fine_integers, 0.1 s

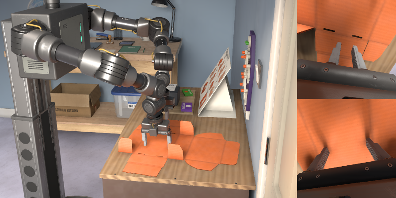R 527 -84 16, 0 21 -98, 100 -2 0, 96. L 507 85 45, 1 -5 -100, -100 2 -1, 28. Base. Camera 902 -1485 785, -26 90 -36, 96 27 -2
52721,-8366,1636,-21316,-20937,-2226,9565,50728,8542,4517,21840,-22179,604,2782,0,0,0

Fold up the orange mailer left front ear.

52666,-8442,339,-21306,-20914,-2189,9589,46875,12049,3955,22109,-22756,-595,2782,2,0,1
